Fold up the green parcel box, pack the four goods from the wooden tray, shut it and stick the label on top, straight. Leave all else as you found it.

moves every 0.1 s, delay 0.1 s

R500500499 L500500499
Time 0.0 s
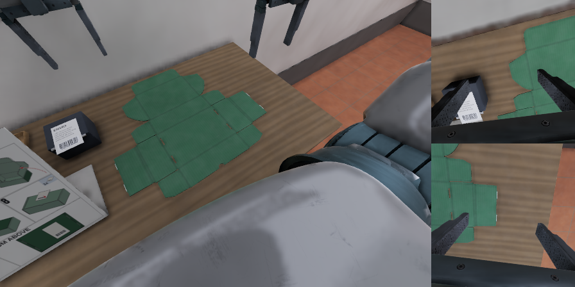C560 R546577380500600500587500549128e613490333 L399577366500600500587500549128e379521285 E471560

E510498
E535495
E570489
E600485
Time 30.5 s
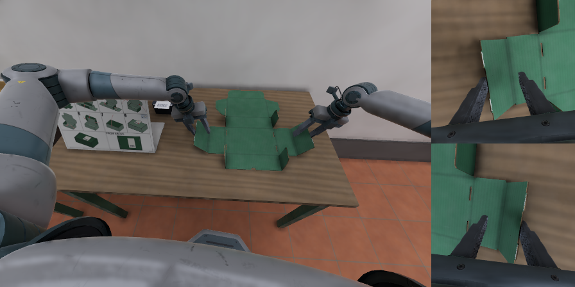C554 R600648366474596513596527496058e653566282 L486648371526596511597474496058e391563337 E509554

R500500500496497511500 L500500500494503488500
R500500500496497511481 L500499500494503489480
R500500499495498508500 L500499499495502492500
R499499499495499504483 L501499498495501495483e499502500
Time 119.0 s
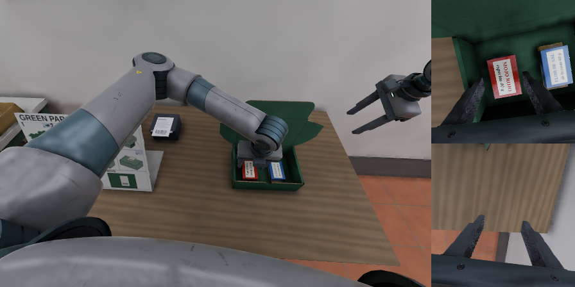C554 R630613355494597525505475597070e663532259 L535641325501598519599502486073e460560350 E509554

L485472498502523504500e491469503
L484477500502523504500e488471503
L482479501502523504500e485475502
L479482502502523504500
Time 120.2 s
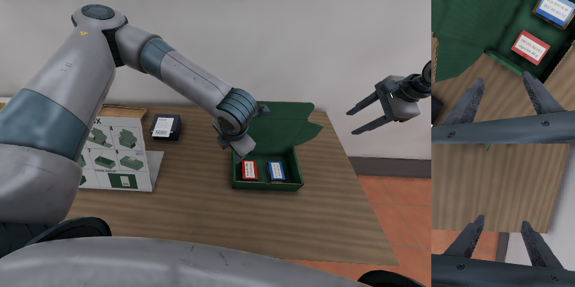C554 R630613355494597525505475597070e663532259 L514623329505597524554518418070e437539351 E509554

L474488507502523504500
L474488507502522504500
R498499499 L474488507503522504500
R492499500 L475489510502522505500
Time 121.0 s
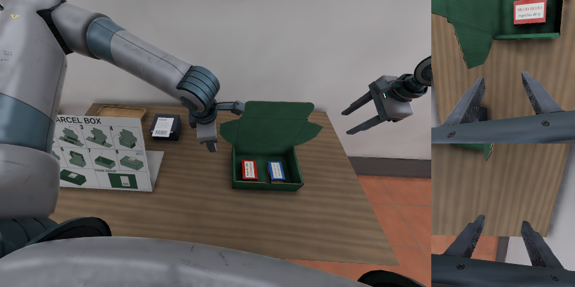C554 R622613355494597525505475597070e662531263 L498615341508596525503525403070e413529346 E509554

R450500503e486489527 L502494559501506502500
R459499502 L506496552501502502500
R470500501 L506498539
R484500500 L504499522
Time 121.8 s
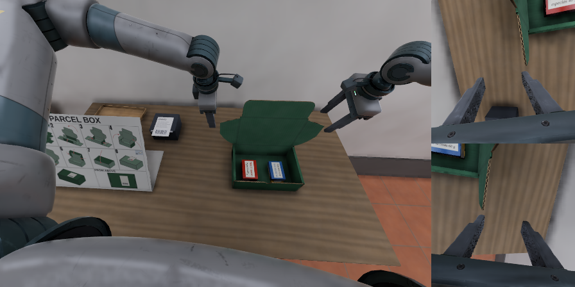C554 R605613356495596526506474596070e657527272 L500612361507596526497526403070e412528345 E509554

R498499500 L500500499
R494500500 L505500498500499500500
R489500500 L511500497
R487500500 L513500497
R489500499 L511500497
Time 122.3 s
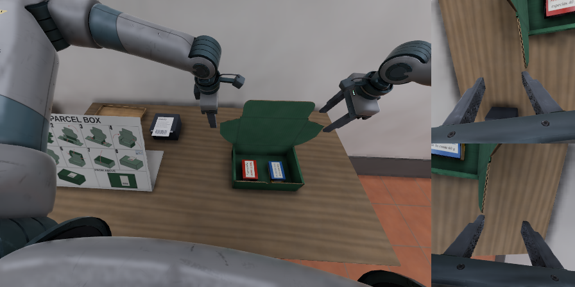C554 R604613357495596526506474596070e656527273 L501613361507596526498526403070e414528345 E509554

R491499497 L507499496
R493499494 L504499494
R495499492 L503499492
R495499490 L503499490
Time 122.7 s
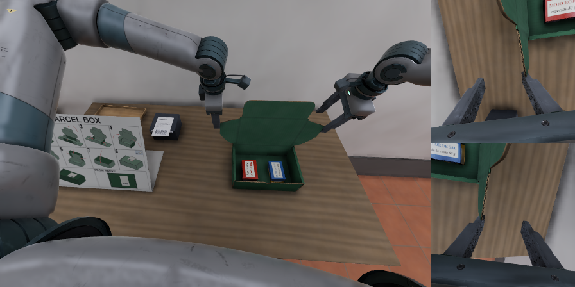C554 R601613356496596526505474596070e656526274 L504613360506596526497526403070e417528346 E509554

R494499488 L504499487
R492499486 L505499485e505497501
R491499484 L507500483e509495501
R489499483499501502500 L508500482499500498500e508497501
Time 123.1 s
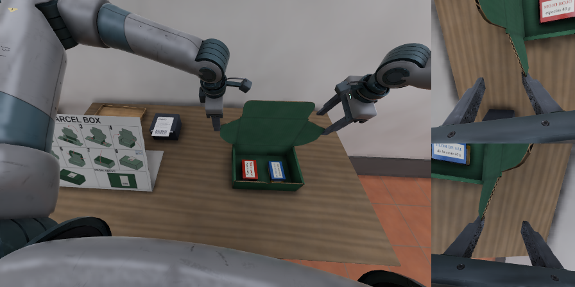C554 R600613352496596526505474596070e657527272 L504613356506596526497526404070e419527346 E509554

R487499483496501504500 L511500482496500496500
R484500483492500506500 L512500482492500494500
R480499483489499509500 L516499481488500493500
R476499482486499510500e494497511 L521498481485501492500
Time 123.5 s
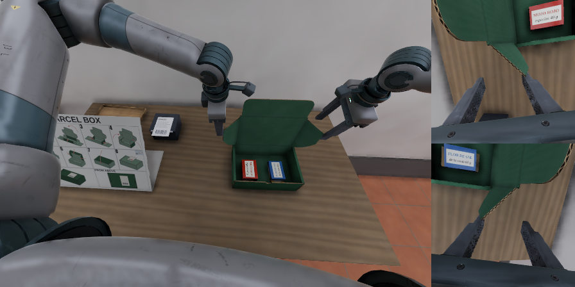C554 R597613347494597522505478597070e657527271 L507613351509597522497522403070e420527347 E509554

R469498485485498510500 L529498482484502491500
R464498489485498509500 L535498486485502491500
R464498495490498507500 L533499491489501494500
R469498499495499504497 L529499496494500497497
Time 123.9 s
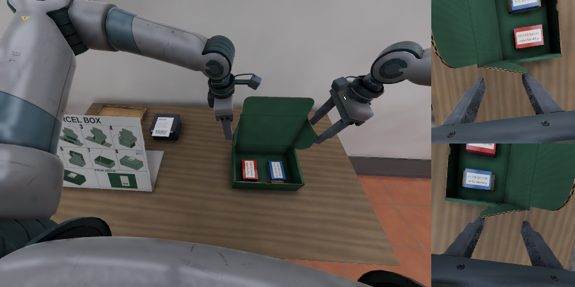C554 R588613342483598506505495600070e654526277 L516613345518598504496505400070e421532348 E509554

R475499501 L524499499
R479500502500501501491e489495515 L521499500500500499488
R481500503 L517500502
R483500505500500500488 L515500503500500499488
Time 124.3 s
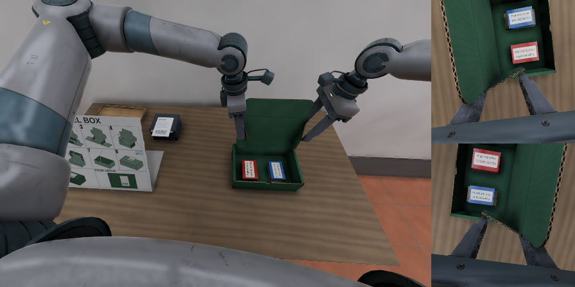C554 R577612342480598501504500600058e649524285 L526612345520598499496500400058e429534350 E509554

R486499506500500500500 L512500504
R489500507500500500487 L510500506500500499487
R492500507 L508500507
R494500507500500500488 L506500507501500500488
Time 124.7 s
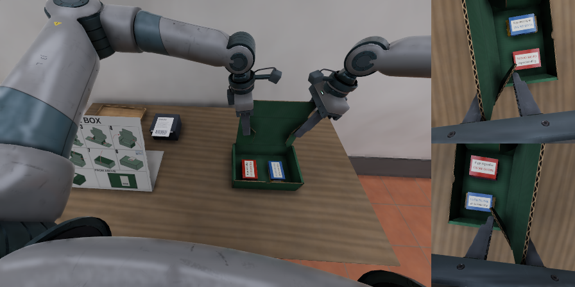C554 R573612344480598501504500600033e647524288 L530612346521598499496500400033e432535350 E509554

R496500507 L504500507
R497500506501500500490 L503500505501500500488
R498500503501500501488
R499500500 L501500499
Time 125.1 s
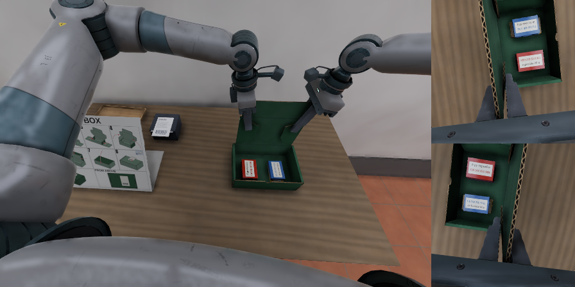C554 R572612347480598501504500600009e645524290 L532612349520598499496500400010e434535351 E509554

hold
hold
hold
R499500499500500500495 L500500499500500500495
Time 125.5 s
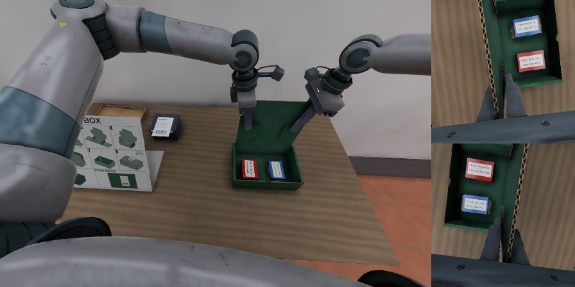C554 R572612347479598501504500600009e645524290 L532612349521598499496500400010e434535351 E509554

R499500499500500500495 L500500499500500500495
hold
hold
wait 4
R500500498500501500510 L499500498501499500510
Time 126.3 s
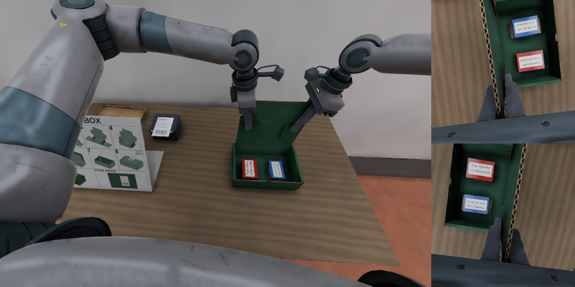C554 R572612347479598500503500600008e645524290 L532612349521598499495500400008e434536351 E509554

R500500495500501500507 L499500495501499500507e499495499
R502500492501501500511 L497500492501499500522
R504500489 L494500489
R506499489500500500520e507499491 L491499489500500500523
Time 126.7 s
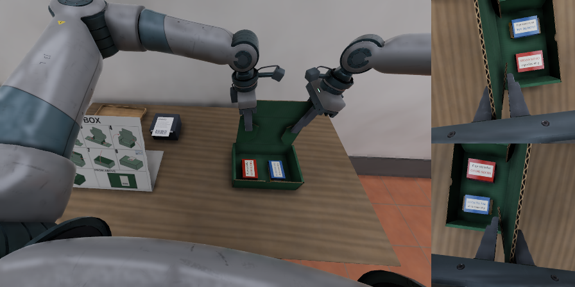C554 R572612346479598501504500600030e646524289 L532612348521598499495500400027e434534350 E509554

R509500489e506497491 L488500491
R511500491500500500540e507499490 L486500493500500500540
R512500492500500500540 L486501493500500500540
R509499494500500500520 L489500494500500500520
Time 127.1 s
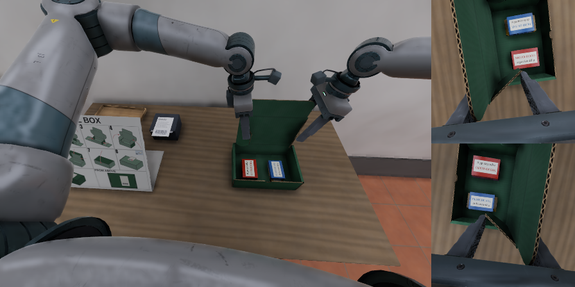C554 R575612342479598501504500600080e648524285 L529612345521598499496500400080e431533350 E509554

R505499496
R501500498
hold
hold
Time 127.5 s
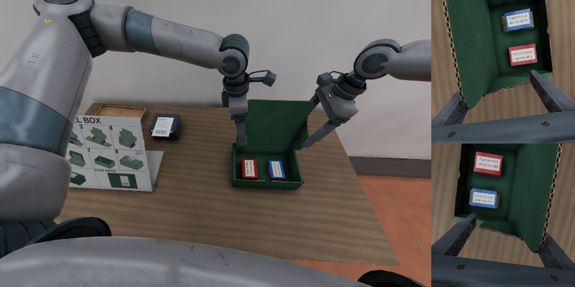C554 R577612341479598501504500600100e650525283 L526612343521598499496500400100e429533350 E509554

hold
hold
hold
R510500498500500500508 L499490499
R522500497500500500510 L499479499501499500500
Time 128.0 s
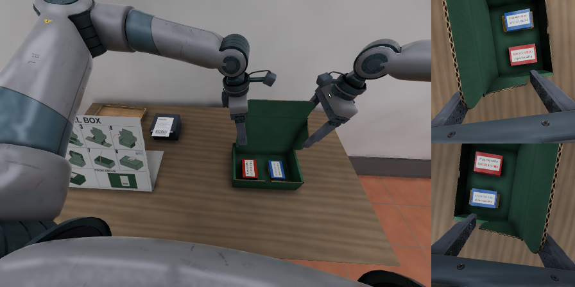C554 R578612341479598500504500600101e650525283 L526612343521598499496500400100e429533349 E509554

R541499496 L499461499503499500500
R555499496e520509467 L500449499504499500500
R562501497499503500500e520509465 L500439499504499499500
R559502498497505502492 L500436499504499500500
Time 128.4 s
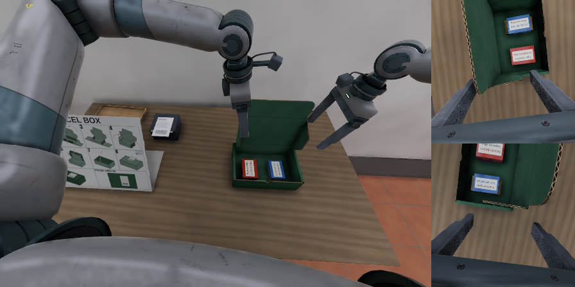C554 R592612340479598501504500600110e655527275 L526599343521598503497504400100e428527348 E509554

R543505501494510504500 L502436501504499500500e503459488
R526506504491514506494 L509441503504500502493e513461489
R512508506489518507500 L524458511504500505500e535469493
R505507507488519508494 L540477519503500508494e558480496
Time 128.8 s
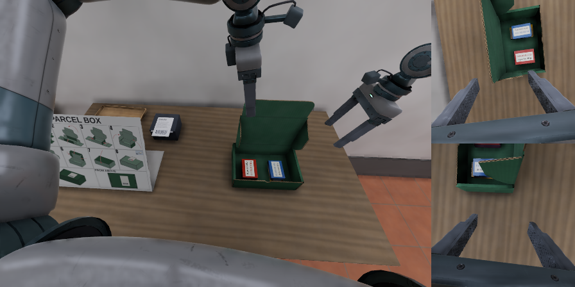C554 R606614341473596496516509598095e659531268 L528577345520598508497508400093e428513344 E509554

R502508507488519508500 L552492524503499509500
R500508508488518509495 L556497526503499510494
R498507508488518508500 L556499526504500510500
R496506508489518508494 L552501525504500509500
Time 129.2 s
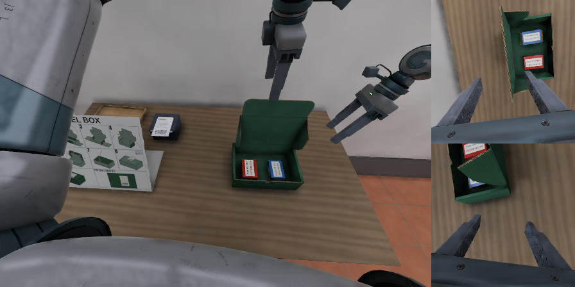C554 R607616344461592489536526590084e658534272 L545573353509599510497511401081e450507343 E509554

R496506508489519508500 L539509518504500507500
R496506509489519509494e496509511 L523515511e535507494
R496507509488519509500 L509514505
R495506509488518509494
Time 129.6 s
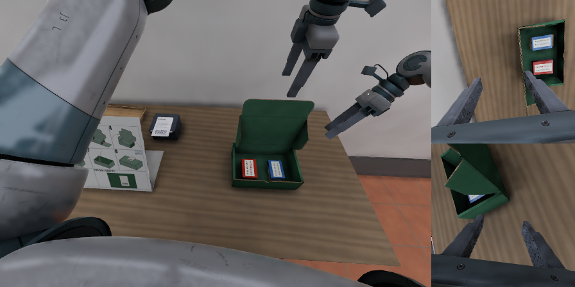C554 R606619347449585487551542575072e656537276 L558576359500599513496513401081e472509340 E509554

R496507509489518508500e498519508
R497506509489518508494e499520505
R497507509489519508500e500520503
R496506510489519509494e500520502
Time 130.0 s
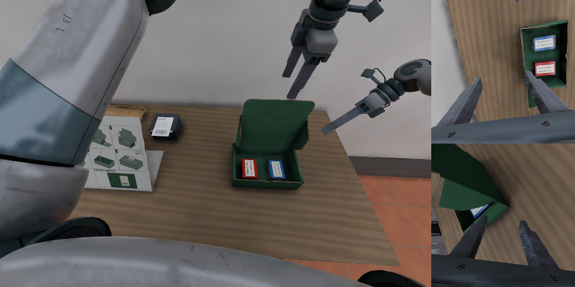C554 R605621351438578487561557555060e656542278 L558577359501599514496514401081e473509340 E509554

R495507510488519509500
R495508510488518509493e498522503
R494509510488518508500e499526501
R493510510489519508491e502530495
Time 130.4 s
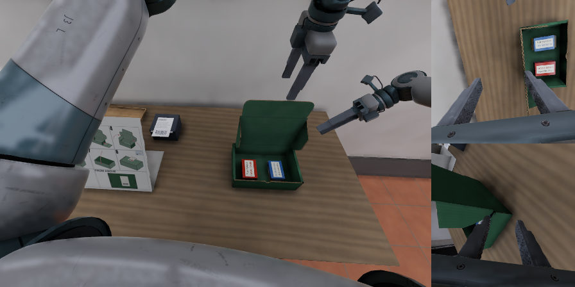C554 R604625355427568492563572529047e655552279 L558578359501599514496514401081e473510340 E509554

R491511510489519508500e501532495
R487515509489518509487e500533494
R477522507491516508500e499530496
R466533504493513506487e497533497
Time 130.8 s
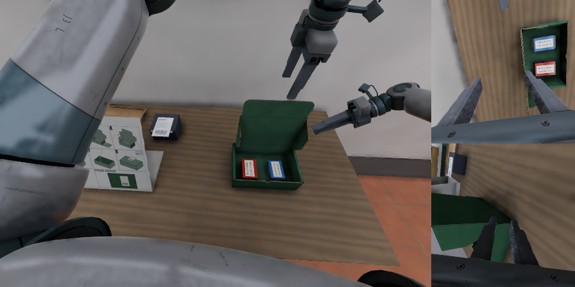C554 R600630358420560500560580505025e656562278 L558577359501599514496514401081e473510340 E509554

R456538501496508503500e494531501
R450542497498503501487e490529507
R447543494e489524509
R449542492
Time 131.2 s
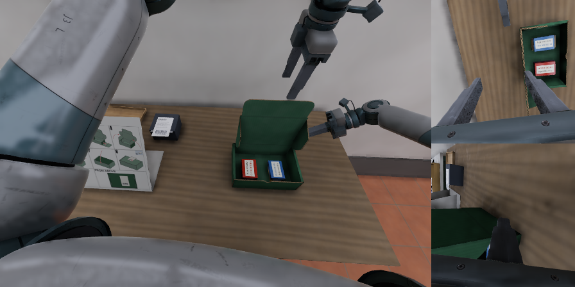C554 R584644358418557503557582498000e653572279 L558577359501599514496514401081e473510340 E509554

R458534491
R469524491
R482513493
R491506496
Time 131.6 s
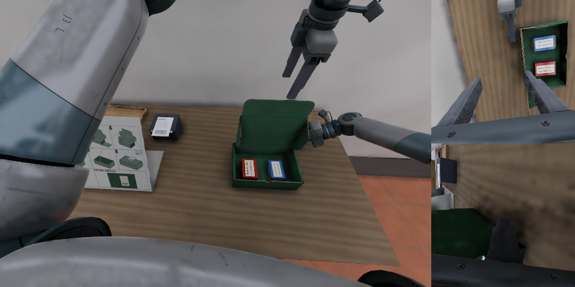C554 R572654355418557503557582498000e651578281 L558577359501599514496514401081e473510340 E509554

hold
hold
hold
R500499495500501500500 L500504500
R501499490500502500500 L501508502500501500500
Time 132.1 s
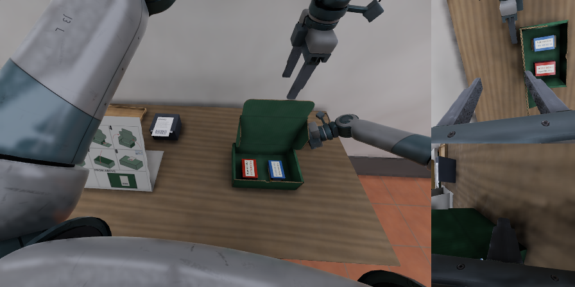C554 R571654355418558503557582498000e650578281 L559577359501599514496514401081e473510340 E509554

R501499488 L501511502
R500500489 L500511500
R499500493 L499508499
L498506498
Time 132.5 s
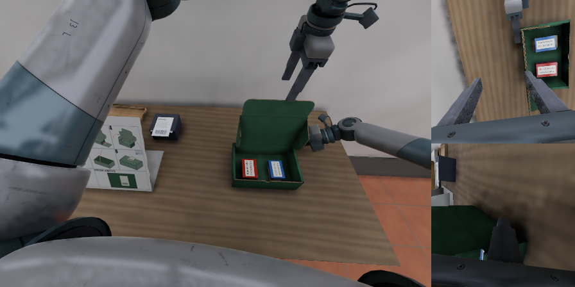C554 R572654352418557505557582497000e653577277 L559580360501599514495514401081e474512340 E509554

L498507496
L498509492
L498510489
L497512486
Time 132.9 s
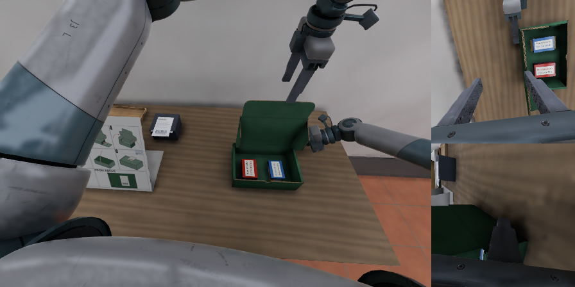C554 R572654351418557504557582497000e653577277 L559581358501599513495513401080e474512341 E509554

L497513485
L497514483
L497515483500500501500
L497517483499500501500e500503501
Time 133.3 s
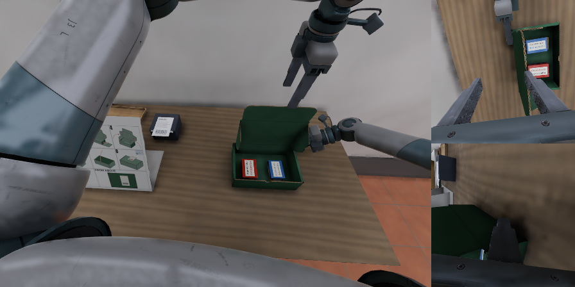C554 R572654352418557504557582497000e653578278 L559581352501599511495511401081e473512341 E509554

L497521482497500501500
L497524480496500500500
L497530479496500501500
L497535480496500501500
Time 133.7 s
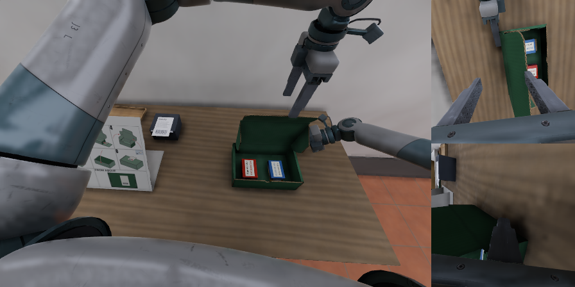C554 R572654352418557504557582497000e653578277 L559587345501600503495503400081e473515342 E509554

L497536479
L497537479498500500496
L497536479498500500500e503516504
L497536479496500500500
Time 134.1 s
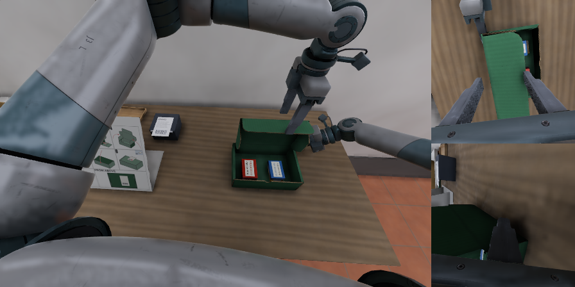C554 R571654351418557504557582497000e653577277 L558597338500600499495499400077e474520344 E509554

L497534478490501501500
L497532477485501501495
L497527478491500501500
L497521480500500500492
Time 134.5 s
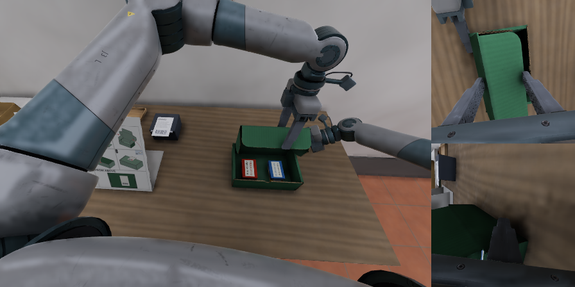C554 R571654351418557504557582497000e653577277 L558609330499599486495486401073e474531346 E509554

L497519480508500500500
L498518481511500499494
L498518484513500499500
L498518486514500499497
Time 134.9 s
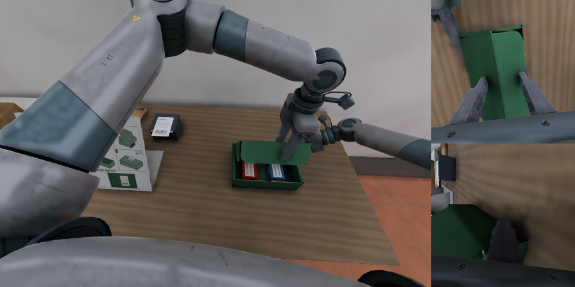C554 R571654351418557504557582497000e653577277 L557615324500600497495497400060e477529345 E509554

L498516490514500499500e517487491
L498513493513500499497
L499511495513500499500
L498511495513500500497
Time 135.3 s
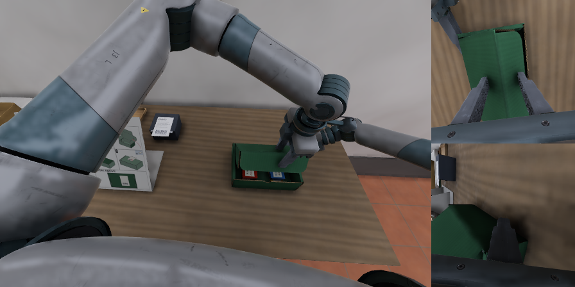C554 R571654351418557504557582497000e653577277 L557620321501599512495512401055e481526343 E509554

L498514495516500500500
L498517494519500500496
L498519493521500499500
L498520493522500499497e540508480
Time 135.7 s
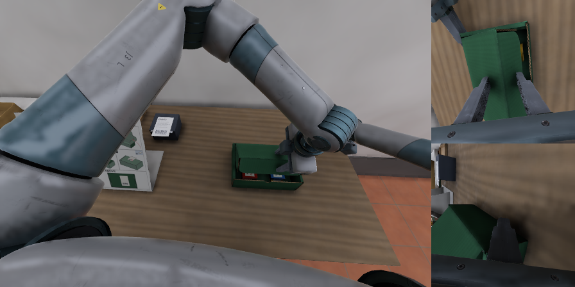C554 R571654351418557504557582497000e653578277 L557625319501595531495531405050e489523338 E509554

L498521493521500499500e538522483
L499521493519500499500e534532486
L499515495513500499500e523527491
hold
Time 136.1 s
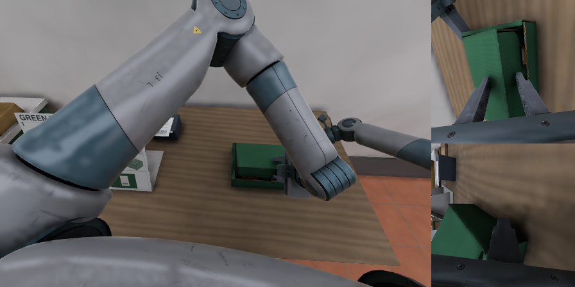C554 R571654351418557504557582497000e653577277 L557632316503584555496555416048e505531331 E509554

hold
hold
L498502497499500500510e498508503
L498505494497500500520e494514507
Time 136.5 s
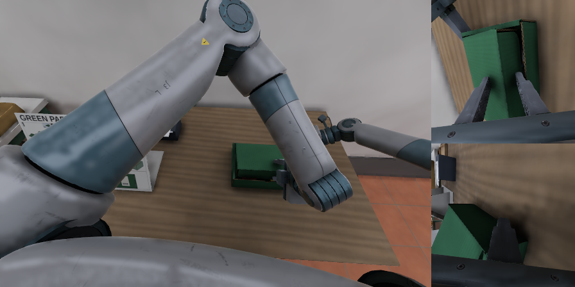C554 R571654351418557504557582497000e653578277 L557633316503583556496556417048e506532331 E509554

L498507491492500500500e484524515
L498509489486500500504e474531521
L498510488482500501500e470530522
L498512489480500501500e471525519
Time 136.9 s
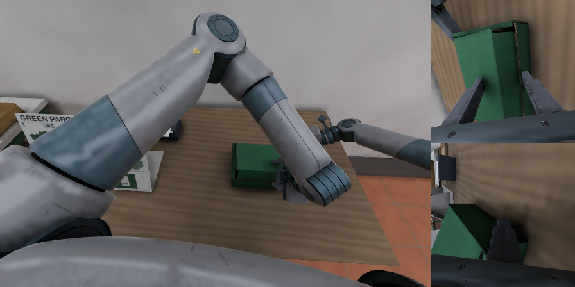C554 R571655351418557504557582497000e653578277 L556635313502588547496547412073e501539335 E509554

L499513491479500501500
L499513493480500501500
L499512495482500500500
L499511497485500500500
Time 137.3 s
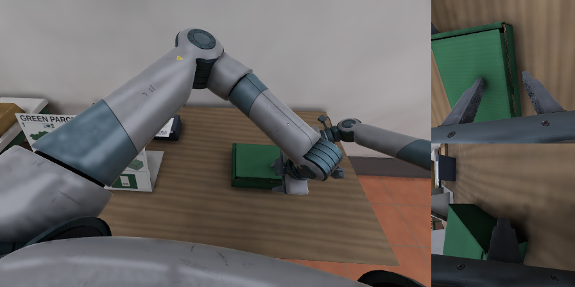C554 R571655351418557504557582497000e653578277 L556640310501598522495522403072e490549342 E509554

L499508498489500500500
R500499500 L499503499493500500500
R502497504 L499493499496500500500
R506493509 L498480500
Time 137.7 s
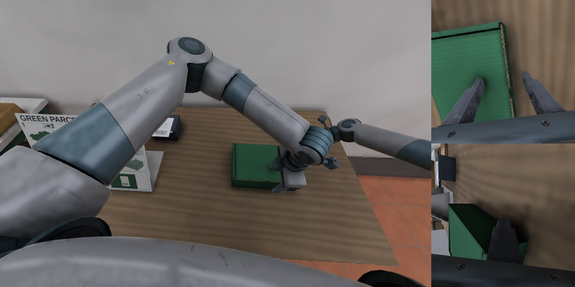C554 R572655351418557504557582497000e653578277 L556642310501599512495512401072e486552344 E509554

R512481510 L494462502499499500500
R519468508 L488451506
R522457505 L473455514500496500500
R519452503500500501510 L458468522499494500500e453474513
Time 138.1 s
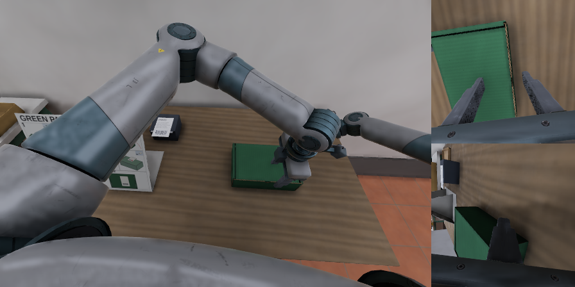C554 R576648355418557504557582497000e653576277 L554629311501599510496510401072e482546345 E509554

R505451502498502502506e509477494 L446482528499492500500e440484516
R489453502497504503505e507478496 L442488532499491500500e435489514
R471458500496506503500 L441491532499491500500e432493511
R460465499495507504504 L441492532499491500500
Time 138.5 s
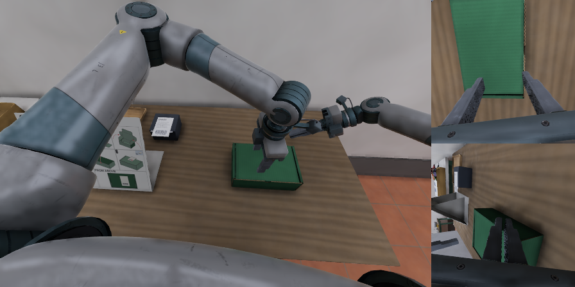C554 R576629356417555506555583492005e657566274 L534621323501600509507509401072e458538350 E509554

R452472498495507505500 L441492531498491500500
R449477498495507505504 L440493531498491500500
R447482497495507505500 L441492532499491500500
R446486495495508505503e493496514 L441492532499491500500
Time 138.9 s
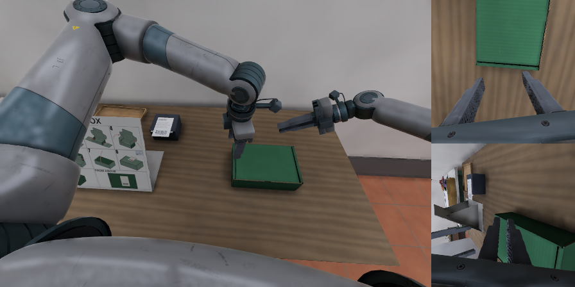C554 R562621355415552510550585483013e657564275 L516619333501600507516507402072e439537351 E509554

R446491494495508505500e492498515 L441492532499491501500
R446495493495508505504e490498518 L441492532499491501500
R445498493495507505500e488501520 L441492532499491500500
R446499493495507505503e485499524 L441492532499491500500
